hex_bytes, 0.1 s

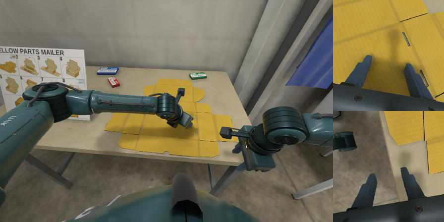R 234 412 202, 1 99 14, 8 -14 99, 45. L 75 441 393, 37 81 45, 77 0 -64, 60. Base. Head 6 44. Camera 459, 0 69 72, 100 0 0

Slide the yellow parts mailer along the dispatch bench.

80080080080080080097784F7E67B9800800800739800800800800800
